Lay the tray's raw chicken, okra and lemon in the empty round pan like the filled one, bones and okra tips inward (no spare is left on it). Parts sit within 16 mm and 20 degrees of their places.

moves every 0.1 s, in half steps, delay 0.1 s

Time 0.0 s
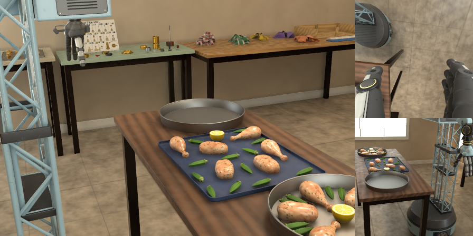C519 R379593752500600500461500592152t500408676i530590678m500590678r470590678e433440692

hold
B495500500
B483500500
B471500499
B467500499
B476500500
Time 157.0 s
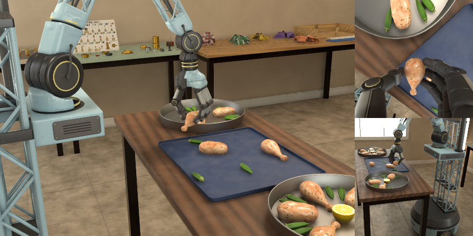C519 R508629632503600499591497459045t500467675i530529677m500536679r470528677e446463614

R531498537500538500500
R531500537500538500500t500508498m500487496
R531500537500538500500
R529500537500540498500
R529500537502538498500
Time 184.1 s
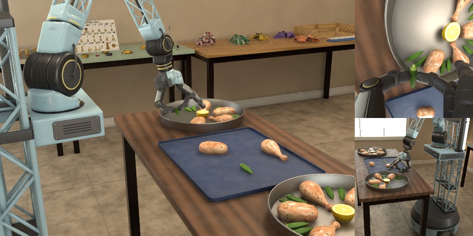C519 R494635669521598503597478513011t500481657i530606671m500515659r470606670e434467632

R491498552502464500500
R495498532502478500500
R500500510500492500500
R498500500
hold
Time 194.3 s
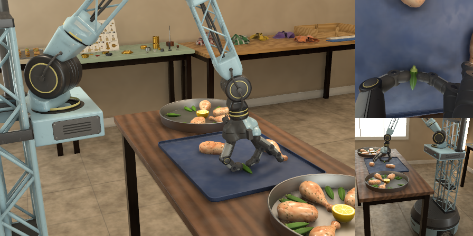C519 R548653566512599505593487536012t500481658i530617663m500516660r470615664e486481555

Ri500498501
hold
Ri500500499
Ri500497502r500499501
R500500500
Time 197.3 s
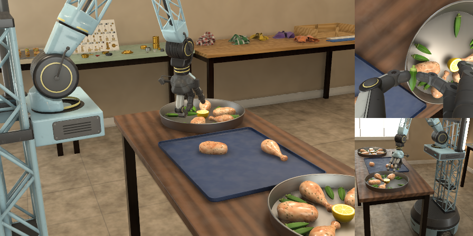C519 R503635664507598518536481591011t500481658i530611668m500515660r470610668e465468600

R454500601504478500500
R454502601502476500500
R456508599502476500500
R456516595504476500500e515530548
R464522579504476500500e521532540
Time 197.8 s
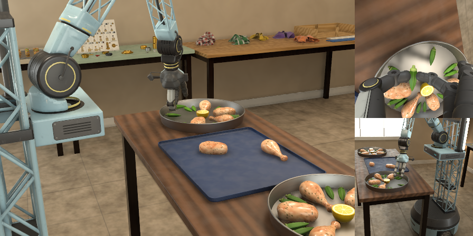C519 R490637691504598521516479597011t500481658i530611668m500515660r470610668e464472614

R477528555504476500500e525532531
R487524532504482500500e522524517
R494512512502492500500e514512506
hold
hold
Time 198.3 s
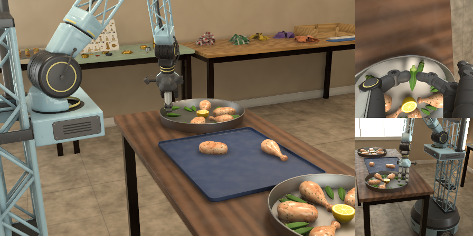C519 R485642702500597523501477597011t500481658i530611668m500515660r470610668e469479621

hold
R500518500
R500536500
R500544500500498500500
R498540500
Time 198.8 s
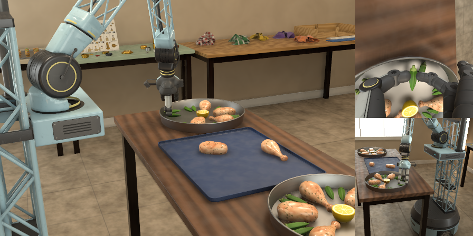C519 R485647702500597523501477597011t500481658i530611668m500515660r470610668e470481623

R500528498t500501500m500499500
R500518500t500499500m500501500
hold
Rt500498500m500502500
Rt500498500
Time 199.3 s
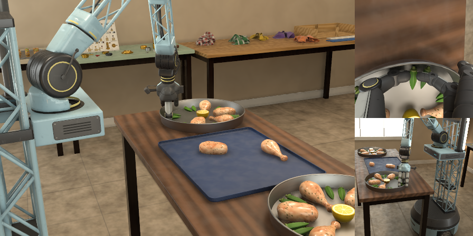C519 R485652702500597523500477597012t500480658i530611668m500515660r470610668e472485628

Rt500496500i500507495m500505500r500507495
Rt500497500i500510493r500510492
Rt500498500i500511492r500511491
Ri500507494r500509493
Ri500504496
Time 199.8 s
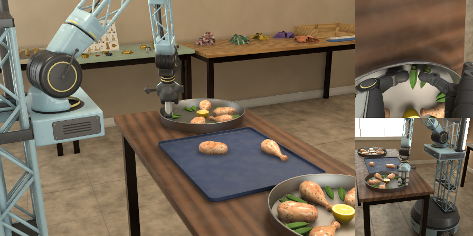C519 R485652701500597523500477597020t500477658i530621660m500520660r470620661e472485628

Ri500503497r500503498
Ri500503497
hold
R500488500
R500472498i500503497
R500446498
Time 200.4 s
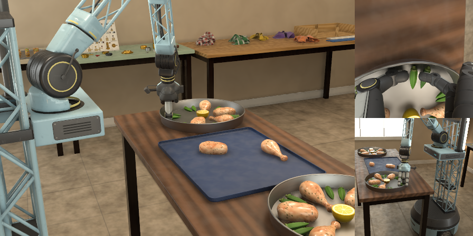C519 R485651702500597523500477597021t500476658i530619662m500521660r470624657e472484627

R498426500i500503497
R498418500i500506494
R498426500
R500456500
R500486500
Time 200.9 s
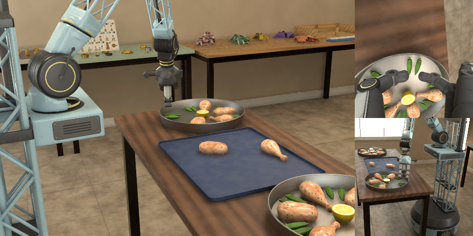C519 R485635701501597523500477597021t500476658i530618663m500521660r470624657e467475616

hold
hold
Ri500505496m500501501
Rt500492508i500501500m500508507r500496504
Rt500474518i500494505m500530518r500485511
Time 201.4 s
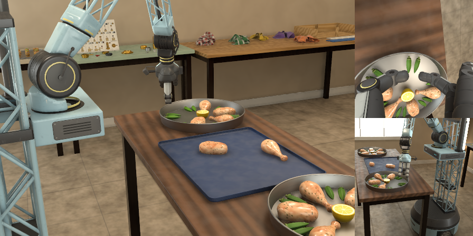C519 R485632701500597523500477597021t500476658i530619662m500521660r470624657e466474615

Rt500448521i500481513m500548519r500479515
Rt500444513i500474515m500555511r500473516
Rt500453502i500478512r500478512
Ri500486506
Rt500487496m500511498
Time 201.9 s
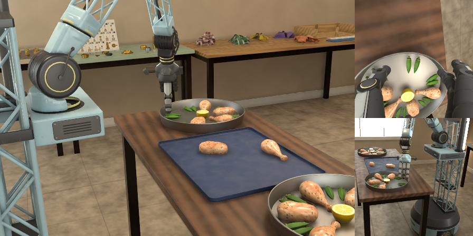C519 R485632701500597523500477597135t500420680i530597676m500578680r470597675e466474615

Rm500508499r500498501
R502500498500502500500t500499499i500497501m500500499r500497500
R514500486498510500500t500503499i500494500m500493499r500494499
R527498469498518500500t500507499i500491500m500489499r500492499
R543498449496524500500t500510500i500490500m500490500r500491500
